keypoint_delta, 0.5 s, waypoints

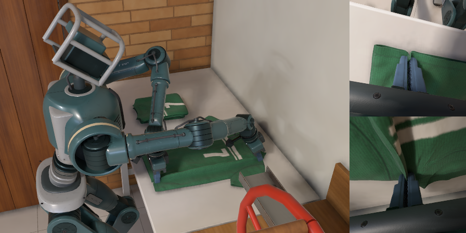R 336 1044 1262, 40 91 12, -29 0 96, 3. L -73 1045 1138, 0 100 1, -29 -1 96, 4. Base. Camera 1863, 0 56 83, 100 1 0

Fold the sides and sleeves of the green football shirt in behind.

R500465503501501497498501505 L499466503498500504501500496 B500500500
